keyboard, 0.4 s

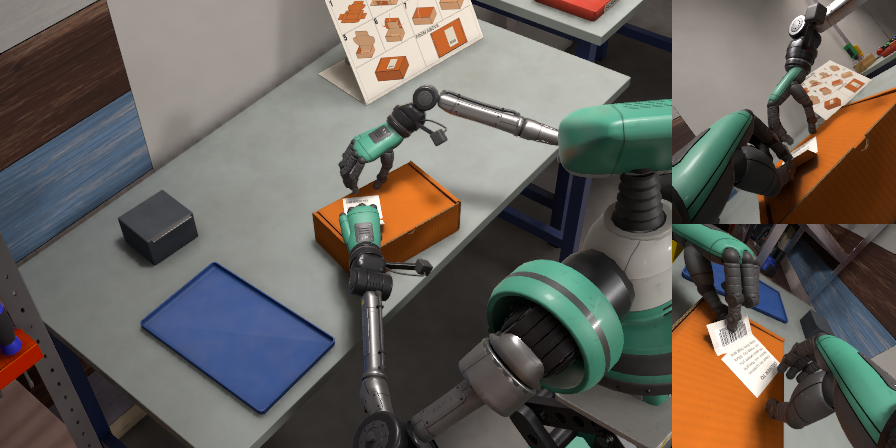R -18 1253 1369, -22 97 -9, -89 -24 -40, 36, tips 16 21 125, 21 72 125, 4 72 126, -12 73 121, -28 75 110. L -19 1254 1259, -7 69 73, 5 73 -68, 0, tips 15 -38 123, 18 -48 124, 7 -44 69, -9 -40 61, -20 -39 55. Base. Camera 2140, -5 70 71, 100 6 0

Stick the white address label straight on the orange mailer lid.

R> z3 L> r7 w3 thumb 0 -2 -1 middle 0 0 -3 ring 0 0 -3 little 0 0 -2
